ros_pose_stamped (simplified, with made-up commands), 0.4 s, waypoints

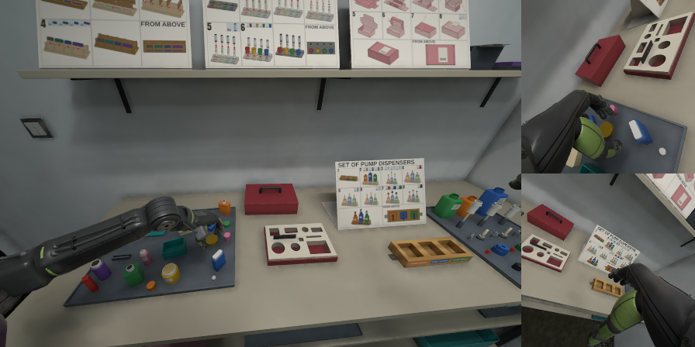R 333 -335 464, -1 0 -100, 100 0 -1, 96, tips 15 -12 123, 21 106 124, 4 106 125, -13 107 122, -28 104 102. L 470 245 121, 1 0 -100, -94 35 -1, 46, tips 15 -16 124, 23 -77 125, 6 -77 125, -10 -40 66, -22 -39 60. Base. Head 10 30. Camera 111 15 605, 85 15 -51, 17 -99 0
right_pose: {position: {x: 0.3326, y: -0.3352, z: 0.4637}, orientation: {x: -0.707, y: -0.707, z: 0.003, w: 0.003}}
right_gripper: {position: 0.0960}
right_thumb: {thumb_x: 0.0149, thumb_y: -0.0121, thumb_z: 0.1230}
right_index: {index_x: 0.0211, index_y: 0.1057, index_z: 0.1242}
right_middle: {middle_x: 0.0039, middle_y: 0.1063, middle_z: 0.1253}
right_ring: {ring_x: -0.0125, ring_y: 0.1067, ring_z: 0.1216}
right_little: {little_x: -0.0282, little_y: 0.1044, little_z: 0.1022}
left_pose: {position: {x: 0.4704, y: 0.2453, z: 0.1210}, orientation: {x: -0.569, y: 0.822, z: -0.004, w: 0.006}}
left_gripper: {position: 0.0464}
left_thumb: {thumb_x: 0.0152, thumb_y: -0.0158, thumb_z: 0.1240}
left_index: {index_x: 0.0235, index_y: -0.0773, index_z: 0.1251}
left_middle: {middle_x: 0.0061, middle_y: -0.0771, middle_z: 0.1249}
left_ring: {ring_x: -0.0098, ring_y: -0.0402, ring_z: 0.0658}
left_little: {little_x: -0.0215, little_y: -0.0388, little_z: 0.0596}
base: {forward: 0.0000, left: 0.0000, turn_left: 0.000}
head: {pan: 0.171, tilt: 0.528}

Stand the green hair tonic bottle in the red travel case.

right_pose: {position: {x: 0.3325, y: -0.3345, z: 0.4640}, orientation: {x: -0.707, y: -0.707, z: 0.004, w: 0.003}}
right_thumb: {thumb_x: 0.0149, thumb_y: -0.0120, thumb_z: 0.1231}
right_index: {index_x: 0.0211, index_y: 0.1056, index_z: 0.1243}
right_ring: {ring_x: -0.0126, ring_y: 0.1067, ring_z: 0.1216}
left_pose: {position: {x: 0.4050, y: 0.3778, z: 0.1195}, orientation: {x: -0.437, y: 0.899, z: -0.002, w: 0.000}}
left_gripper: {position: 0.0465}
left_thumb: {thumb_x: 0.0153, thumb_y: -0.0158, thumb_z: 0.1240}
left_index: {index_x: 0.0232, index_y: -0.0769, index_z: 0.1250}
left_middle: {middle_x: 0.0061, middle_y: -0.0772, middle_z: 0.1249}
left_ring: {ring_x: -0.0098, ring_y: -0.0403, ring_z: 0.0659}
left_little: {little_x: -0.0213, little_y: -0.0388, little_z: 0.0597}
